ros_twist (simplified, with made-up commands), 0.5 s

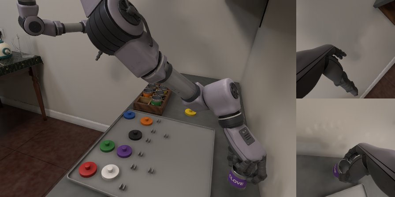R 214 -719 93, 0 0 -100, -14 -99 0, 42, tips 15 19 124, 23 75 125, 5 76 125, -11 40 62, -27 38 56. L 454 348 131, 1 45 -89, -96 -26 -14, 96, tips 15 12 123, 26 -105 124, 5 -106 125, -16 -106 122, -40 -102 103. Base. Camera -246 -786 503, 64 61 -47, 71 -70 5

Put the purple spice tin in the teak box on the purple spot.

right_twist: {linear: {x: 0.030, y: 0.122, z: 0.053}, angular: {x: -0.01, y: 0.00, z: 0.68}}
right_gripper: {position: 0.027}
right_thumb: {thumb_x: 0.000, thumb_y: 0.002, thumb_z: 0.000}
right_index: {index_x: 0.000, index_y: 0.000, index_z: 0.000}
right_middle: {middle_x: 0.000, middle_y: 0.000, middle_z: 0.000}
right_ring: {ring_x: 0.000, ring_y: 0.002, ring_z: -0.007}
right_little: {little_x: 0.000, little_y: 0.001, little_z: -0.005}
left_twist: {linear: {x: 0.000, y: 0.000, z: 0.000}, angular: {x: 0.00, y: 0.00, z: 0.00}}
left_gripper: {position: 0.096}
left_thumb: {thumb_x: 0.000, thumb_y: 0.000, thumb_z: 0.000}
left_index: {index_x: 0.000, index_y: 0.000, index_z: 0.000}
left_middle: {middle_x: 0.000, middle_y: 0.000, middle_z: 0.000}
left_ring: {ring_x: 0.000, ring_y: 0.000, ring_z: 0.000}
left_little: {little_x: 0.000, little_y: 0.000, little_z: 0.000}
cmd_vel: {linear: {x: 0.000, y: 0.000}, angular: {z: 0.000}}
